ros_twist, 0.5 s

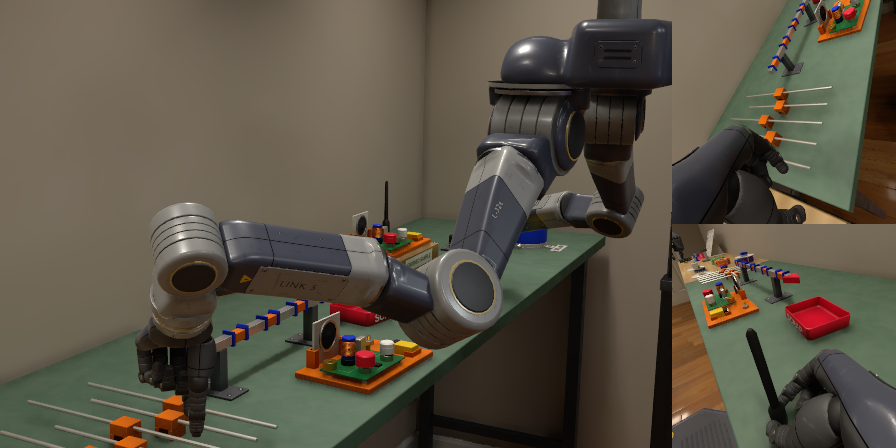R 361 -368 22, -45 54 -71, 76 65 0, 8, tips 15 29 125, 15 60 126, 7 44 74, -10 40 66, -21 38 59. L 332 610 136, 0 0 -100, -71 71 1, 23, tips 16 -20 125, 16 -74 126, 6 -43 74, -10 -41 66, -21 -39 59. Base. Camera -262 1385 533, 47 -86 -19, -88 -48 1

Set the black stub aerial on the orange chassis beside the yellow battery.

right_twist: {linear: {x: 0.000, y: 0.000, z: 0.000}, angular: {x: 0.00, y: 0.00, z: 0.00}}
right_gripper: {position: 0.000}
right_thumb: {thumb_x: 0.004, thumb_y: 0.037, thumb_z: -0.010}
right_index: {index_x: 0.006, index_y: -0.032, index_z: -0.012}
right_middle: {middle_x: 0.000, middle_y: 0.000, middle_z: -0.010}
right_ring: {ring_x: 0.000, ring_y: 0.001, ring_z: -0.010}
right_little: {little_x: 0.001, little_y: 0.003, little_z: -0.007}
left_twist: {linear: {x: 0.000, y: 0.000, z: 0.000}, angular: {x: 0.00, y: 0.00, z: 0.00}}
left_gripper: {position: 0.023}
left_thumb: {thumb_x: 0.000, thumb_y: 0.000, thumb_z: 0.000}
left_index: {index_x: 0.000, index_y: 0.000, index_z: 0.000}
left_middle: {middle_x: 0.000, middle_y: 0.000, middle_z: 0.000}
left_ring: {ring_x: 0.000, ring_y: 0.000, ring_z: 0.000}
left_little: {little_x: 0.000, little_y: 0.000, little_z: 0.000}
cmd_vel: {linear: {x: 0.000, y: 0.000}, angular: {z: 0.000}}
